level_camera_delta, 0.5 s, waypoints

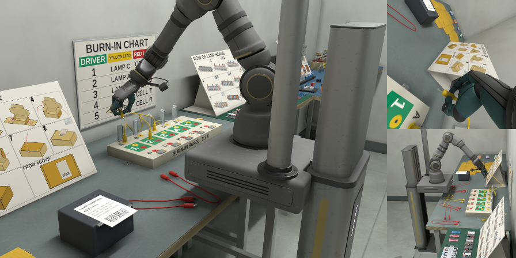R -227 345 1145, -24 95 22, -72 -2 -70, 1, tips 15 29 90, 15 47 91, 6 38 53. Base. Camera 499, 1 32 95, 100 -2 0

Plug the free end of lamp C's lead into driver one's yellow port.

R522505534524471531499t501511494i503487492m500500501 B501500500
